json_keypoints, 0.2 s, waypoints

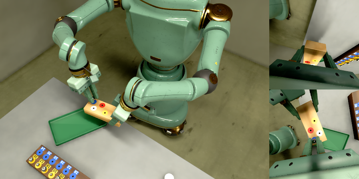R 630 -74 137, 5 24 -97, 98 -18 1, 15. L 643 29 100, 0 -42 -91, 100 -1 0, 60. Camera 1053 294 851, -57 -27 -78, -43 91 0
{"right": {"points": [623.5, -103.7, 253.7, 612.5, -71.2, 137.4, 646.8, -77.5, 137.6]}, "left": {"points": [642.5, 79.6, 208.8, 682.5, 28.6, 100.2, 602.8, 29.2, 99.8]}}

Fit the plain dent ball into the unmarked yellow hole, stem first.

{"right": {"points": [623.9, -104.8, 268.3, 613.7, -71.7, 152.3, 645.2, -77.4, 152.3]}, "left": {"points": [642.4, 79.6, 209.1, 674.7, 28.7, 100.5, 610.8, 29.0, 100.2]}}
